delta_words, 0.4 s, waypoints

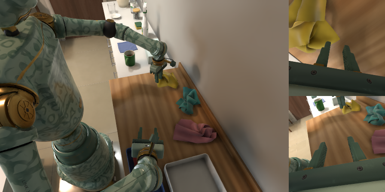R 9 605 321, 4 38 93, 100 1 -4, 49. L 81 701 725, 6 100 -6, -60 -1 -80, 29. Base. Camera 767, -1 77 64, 100 1 0

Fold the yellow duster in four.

R left 1 up 2 away 6 tipaway 3 L away 1 tipaway 0 B500500500
